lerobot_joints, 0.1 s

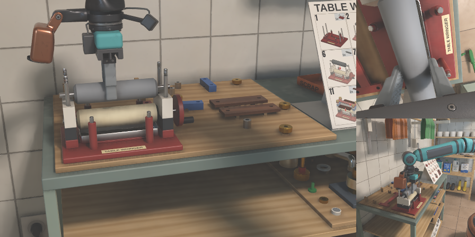R joints -31 22 79 0 78 -53, 762 415 883, 0 0 -100, -99 11 0, 39. Camera -106 592 1149, 88 -32 -35, -35 -94 -1
{"j1.pos": -30.7, "j2.pos": 22.0, "j3.pos": 79.3, "j4.pos": -0.1, "j5.pos": 78.5, "j6.pos": -53.3, "grip.pos": 35}

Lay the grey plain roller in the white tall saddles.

{"j1.pos": -30.6, "j2.pos": 22.1, "j3.pos": 79.5, "j4.pos": -0.1, "j5.pos": 78.1, "j6.pos": -53.3, "grip.pos": 31}
